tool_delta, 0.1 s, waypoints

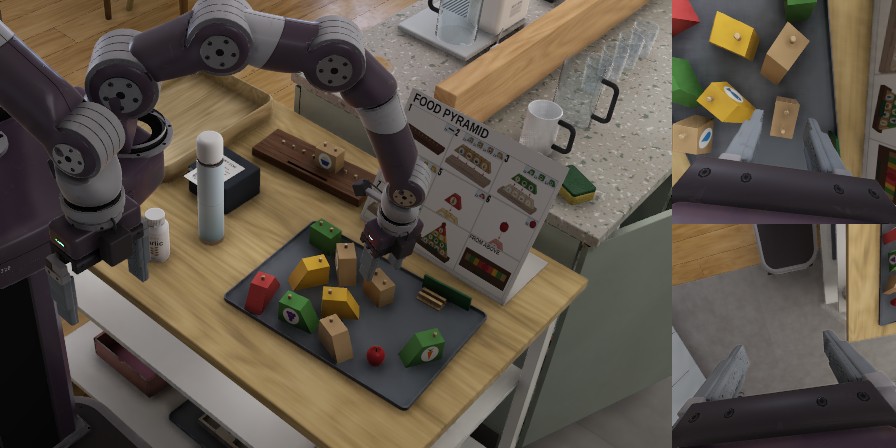R -219 852 820, 0 100 0, 67 0 74, 94. L 167 1202 1248, -10 99 14, 84 0 54, 51. Base. Camera 1284, 5 66 75, 100 -7 0

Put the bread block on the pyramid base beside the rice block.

R499500500500500500500 L499500502500500500500 B500500500
